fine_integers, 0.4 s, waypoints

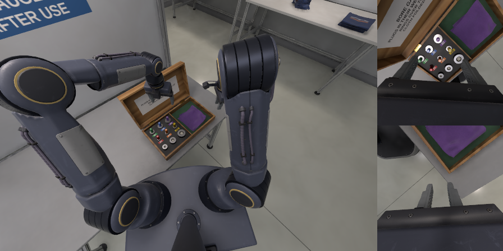R 467 -244 212, 1 0 -100, 100 -1 1, 30. L 501 48 258, 9 -3 -100, -32 -95 0, 92. Base. Head -9 60. Camera 39 -11 779, 49 -8 -87, -16 -99 0
46687,-24412,21183,22306,22100,88,2967,50116,4806,25792,30780,-5070,1451,9212,0,0,0,-1614,10442

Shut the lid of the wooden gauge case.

41141,-29500,22378,26244,17281,-24,2967,56025,5815,29745,31399,1509,2588,9212,4,-6,0,-1623,10440
